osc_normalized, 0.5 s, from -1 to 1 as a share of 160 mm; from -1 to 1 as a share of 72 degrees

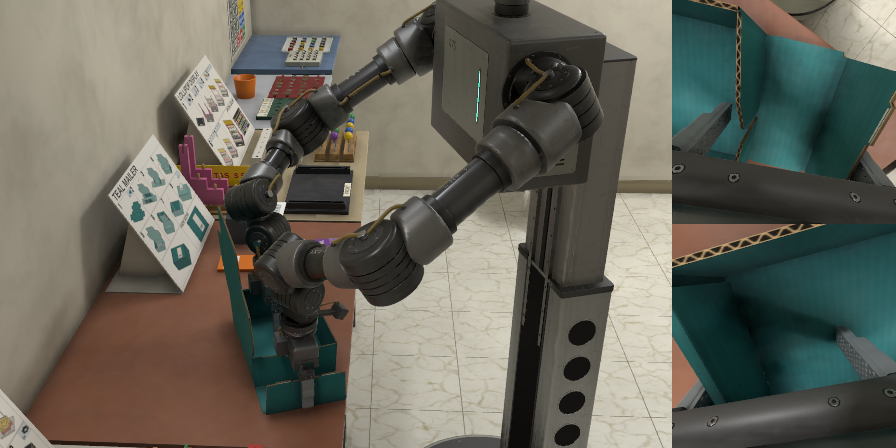R 495 -103 16, 0 -2 -100, -6 100 -2, 109. L 479 137 32, 0 -9 -100, -5 100 -9, 110. Camera 680 1389 1006, -19 -87 -45, -98 22 -1

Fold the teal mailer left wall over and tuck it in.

[0.000, 0.001, 0.000, 0.000, 0.000, 0.000, -1.00, 0.004, -0.077, -0.082, 0.004, -0.004, -0.001, -1.00]
